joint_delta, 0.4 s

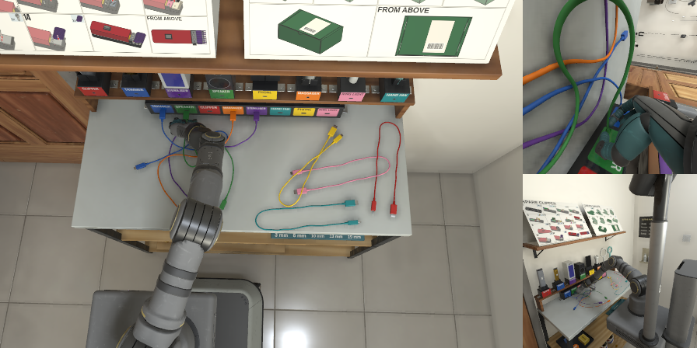R joints 22 68 20 73 -106 -33 -12, 670 27 28, 77 -1 -64, -2 100 -4, 6, tips 15 25 92, 15 50 93, 6 37 53. Torso joints 578. Base. Camera 166 -216 1145, 29 1 -96, 3 -100 0

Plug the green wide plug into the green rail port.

R489510489472489491525494t503524483i506477481m500500500 B500500500
